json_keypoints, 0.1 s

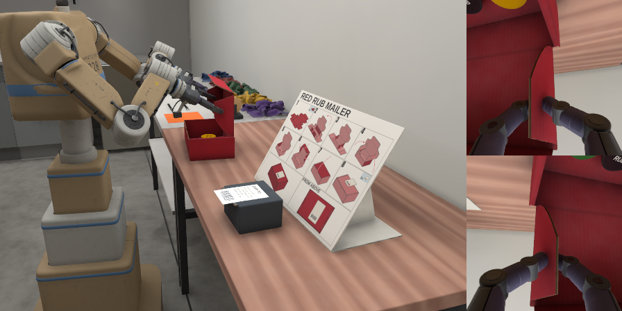R 497 -106 168, 84 18 -52, -20 98 1, 0, tips 0 -3 144, 0 10 147. L 497 102 173, 84 -18 -51, 21 98 0, 0, tips 0 4 144, 0 -8 147. Base. Camera 333 -1416 502, 15 92 -35, 99 -16 0
{"right": {"points": [396.5, -127.0, 230.6, 498.9, -115.6, 168.3, 494.9, -96.0, 168.5], "thumb": [0.0, -2.7, 144.2], "index": [0.0, 9.8, 146.6]}, "left": {"points": [396.0, 124.4, 233.5, 499.1, 112.2, 172.5, 494.9, 92.6, 172.5], "thumb": [0.0, 4.4, 144.4], "index": [0.0, -8.0, 146.5]}, "base": [0.0, 0.0, 0.000]}

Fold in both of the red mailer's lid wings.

{"right": {"points": [381.4, -116.7, 221.8, 483.5, -108.5, 158.5, 479.9, -88.8, 158.5], "thumb": [0.0, 24.9, 125.5], "index": [0.0, -32.8, 114.3]}, "left": {"points": [381.6, 115.9, 222.5, 483.8, 107.8, 159.3, 480.3, 87.9, 159.4], "thumb": [0.0, -22.6, 127.4], "index": [0.0, 35.0, 111.5]}, "base": [0.1, 0.0, 0.000]}
